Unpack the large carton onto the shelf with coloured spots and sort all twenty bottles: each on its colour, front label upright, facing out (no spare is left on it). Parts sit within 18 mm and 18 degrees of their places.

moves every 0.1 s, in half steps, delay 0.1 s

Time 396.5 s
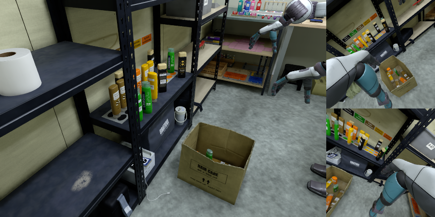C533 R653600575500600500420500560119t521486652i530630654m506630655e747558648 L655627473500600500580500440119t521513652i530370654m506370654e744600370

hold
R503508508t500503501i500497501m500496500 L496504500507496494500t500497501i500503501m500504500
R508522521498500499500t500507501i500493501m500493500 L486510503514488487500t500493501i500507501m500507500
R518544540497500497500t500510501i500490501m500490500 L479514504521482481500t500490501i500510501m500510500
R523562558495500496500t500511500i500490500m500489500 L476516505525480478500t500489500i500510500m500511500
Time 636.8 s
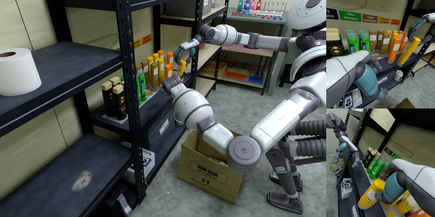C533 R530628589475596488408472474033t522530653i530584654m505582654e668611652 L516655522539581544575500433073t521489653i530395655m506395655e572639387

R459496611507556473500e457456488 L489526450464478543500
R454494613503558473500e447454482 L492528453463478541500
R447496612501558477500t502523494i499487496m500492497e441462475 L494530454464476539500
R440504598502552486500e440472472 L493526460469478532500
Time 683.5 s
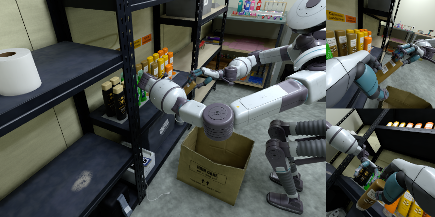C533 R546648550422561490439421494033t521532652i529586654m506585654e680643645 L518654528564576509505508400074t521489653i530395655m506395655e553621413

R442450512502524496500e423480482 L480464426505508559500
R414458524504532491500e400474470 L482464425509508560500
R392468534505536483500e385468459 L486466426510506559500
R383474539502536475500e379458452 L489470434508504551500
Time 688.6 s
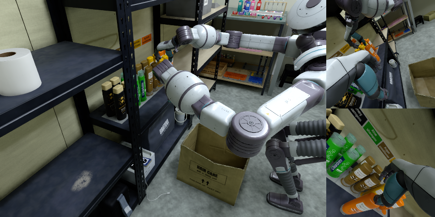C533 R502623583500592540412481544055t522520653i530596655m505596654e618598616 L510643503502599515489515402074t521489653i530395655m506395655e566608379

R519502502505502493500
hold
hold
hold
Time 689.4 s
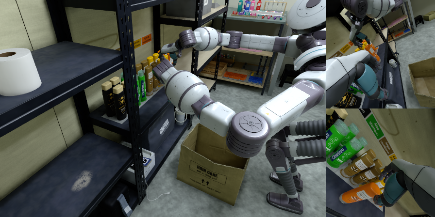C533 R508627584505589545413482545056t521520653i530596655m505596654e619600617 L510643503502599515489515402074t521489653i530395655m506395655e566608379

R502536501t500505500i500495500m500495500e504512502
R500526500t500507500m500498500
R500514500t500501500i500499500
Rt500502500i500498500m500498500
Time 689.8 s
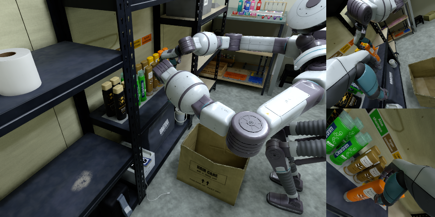C533 R508635584505589545413482546048t522524653i530592655m506593654e619603617 L510643503502599515489515402074t521489653i530395655m506395655e566608379

R500500500t500504500i500495500m500494500
Rt500508500i500491500m500491500
Rt500505500i500495500m500495500
Rt500503500i500495500m500495500
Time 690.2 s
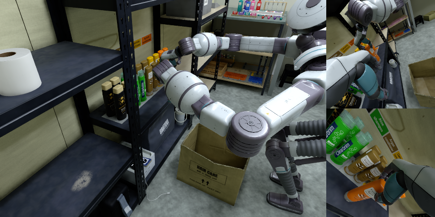C533 R508636584505589545413482546039t522528653i530587655m506588654e619604617 L510643503502599515489515402074t521489653i530395655m506395655e566608379

Rt500506499i500495499m500499500
Rt501519495i500487496m500495498
Rt503532491i500480494m501491497
R500498500t503534489i500478493m501490496
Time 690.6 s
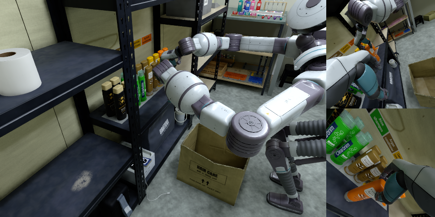C533 R508636584505589545413482546034t521530653i530584654m505585654e619604617 L510643503502599515489515402074t521489653i530395655m506395655e566608379

R501488503t504534489i499477493m501489496
R502478505
R507474520499500497500t504533489i499478493
R511476540t503531490i500479494m500490497
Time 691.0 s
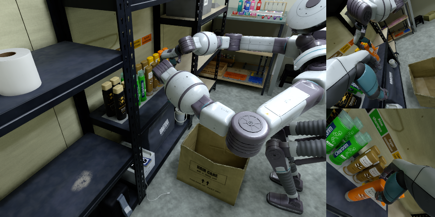C533 R508634585505589545413482546033t522531653i530584654m506584654e619603617 L510643503502599515489515402074t521489653i530395655m506395655e566608379

R520478574497500497500t503529491i500480494m500491497e538488544
R527480601496498498500t502527492i499482495e555488560
R526476618492498503500t502525493m500492498e569492569
R520474620488498508500t502524494i499483496e574498566
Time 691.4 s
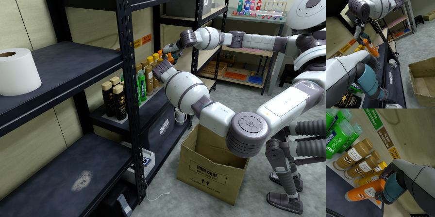C533 R512630601507590543412485545033t522531653i530584654m506584654e626601625 L510643503502599515489515402074t521489653i530395655m506395655e566608379

R520472611489498511500t502523494i500484496e571500559
R523476603492498508500m500493498e565498552
R534480599497498501500t502522494i499486496m500494498e559492545
R544486601503500493500t502520495i499487496e557490540
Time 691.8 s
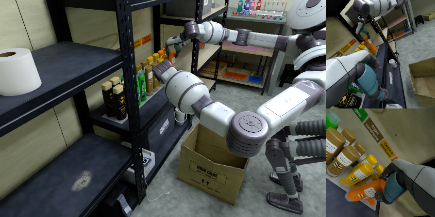C533 R516625624501593537412483545033t522530653i530584655m506584654e640601638 L510643503502599515489515402074t521489653i530395655m506395655e566608379

R548490601507502490500m501495498e551488533
R547498598509504489500t501519495e545488528
R538504595509504489500t501520495e538490523
R525512589508502491500t501522494i500486496m500494498e528496516
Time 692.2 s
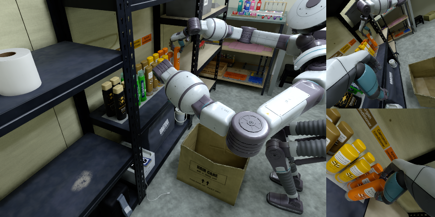C533 R526624645508591541412487546033t522530653i530584654m506584654e652598645 L510643503502599515489515402074t521489653i530395655m506395655e566608379

R508516577507502494500t502524494i500485496m500493498e518502510
R493522562t502525493i500484496e506506502
R475526548500502504500e493512495
R463528536501502509500e487514490
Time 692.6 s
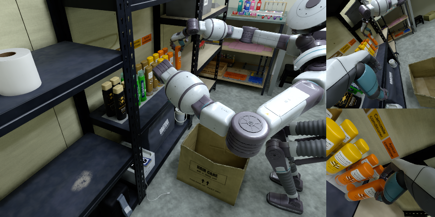C533 R527628660512589544412489546033t522530653i530584655m506584654e655599647 L510643503502599515489515402074t521489653i530395655m506395655e566608379

R466524523t502524494
R475516509499500506500
R485506500t502523494i499485496
hold
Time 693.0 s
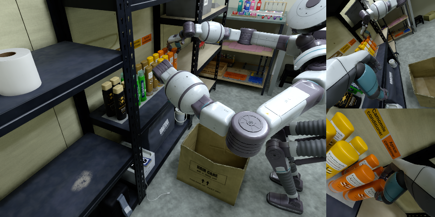C533 R521633664509590543413485547033t522530653i531584655m506584654e652601645 L510643503502599515489515402074t521489653i530395655m506395655e566608379

Rt501522494i499486496m500494498
hold
Rt501521494
R500506500502500501500
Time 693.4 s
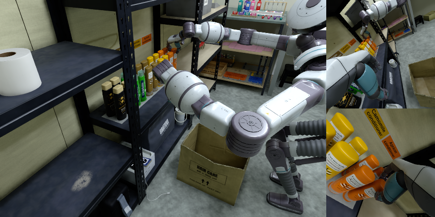C533 R520633664508590544413485547033t522530653i530584655m506584654e652602645 L510643503502599515489515402074t521489653i530395655m506395655e566608379

R500512500504500502500t501522494
R500514500t502524494i499485496m500493498
R500510500t501519496i500488497m500495498
Rt500506499i500496499m500498499
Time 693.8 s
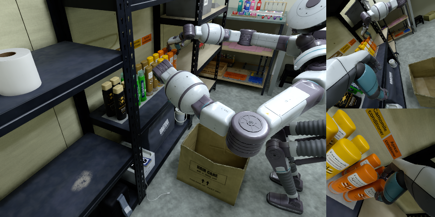C533 R520636665507589545413483547033t522530653i530584655m505584654e652603645 L510643503502599515489515402074t521489653i530395655m506395655e566608379

Rt500499500i501500500m500501500
Ri500501500
Rt500499500i500501500m500501500
Ri500501500m500501500
Rt501497500i500503500m500503500
Rt501496500i500505500m501506500
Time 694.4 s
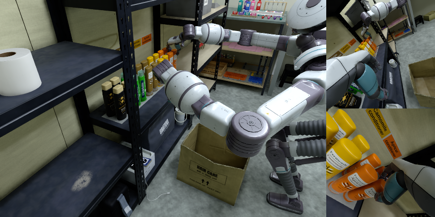C533 R520636664507589545413483547038t521528653i530586655m505586654e653603645 L510643503502599515489515402074t521489653i530395655m506395655e566608379

Rt500497500m501504500
Rt499499500m500502500
R500498500m500501500
R500482500t500498500i500503500m500503500
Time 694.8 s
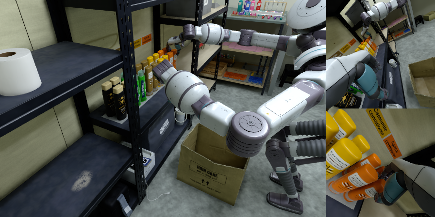C533 R520636664507589545413483547046t522525653i530591655m506591654e653603645 L510643503502599515489515402074t521489653i530395655m506395655e566608379

R500464500t500498500
R500452500
R504454495498500499500e501478503
R520464483494500499500e515480511
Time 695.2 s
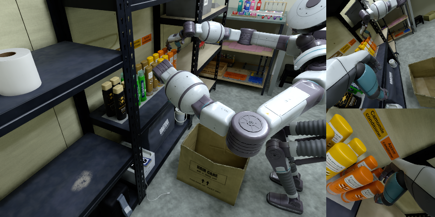C533 R520630664507589545413483547050t521523653i530594655m506593654e652601645 L510643503502599515489515402074t521489653i530395655m506395655e566608379

R538474466488498502500e533492519
R559486445481498503500e546502524
R574496429476498501500e554508525
R582508420472498499500e561514526
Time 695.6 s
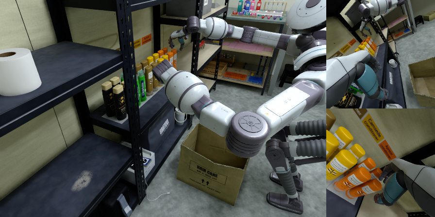C533 R527624657506592538413486547050t521523653i530594655m506594654e658599649 L510643503502599515489515402074t521489653i530395655m506395655e566608379

R586514417471498496500e560516523
R588522416472498494500e559520521
R588520416472498494500e559518519
R590520417471500496500e558514518
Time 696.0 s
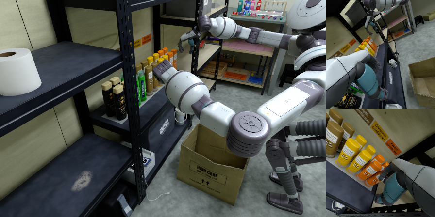C533 R545627640506598521412495547050t521523653i530594655m506594654e670602654 L510643503502599515489515402074t521489653i530395655m506395655e566608379

R587516420471500496500e556514516
R576516428474500495500e547514512
R559510443478500495500e538508508
R541510461485502496500
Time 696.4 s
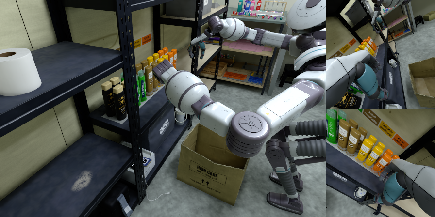C533 R562630623507600503412505547050t521523653i530594655m506594654e682605657 L510643503502599515489515402074t521489653i530395655m506395655e566608379

R525506476490502498500
hold
R503502497
hold
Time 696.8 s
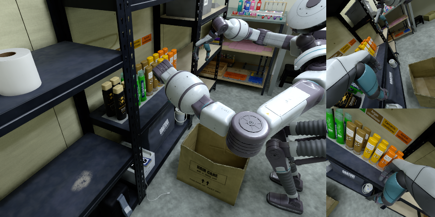C533 R568632617508600496412509547050t521523653i530594655m506594654e686606658 L510643503502599515489515402074t521489653i530395655m506395655e566608379

hold
hold
hold
hold
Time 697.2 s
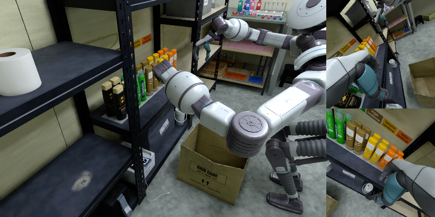C533 R568632617509600495412510547050t521523653i530594655m506594654e686606658 L510643503502599515489515402074t521489653i530395655m506395655e566608379

hold
hold
hold
hold
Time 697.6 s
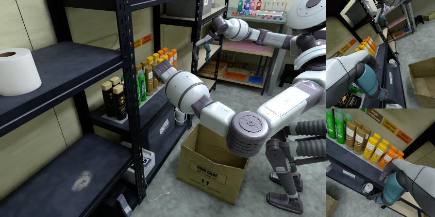C533 R568632617509600495412510547050t521523653i530594655m506594654e686606658 L510643503502599515489515402074t521489653i530395655m506395655e566608379

done
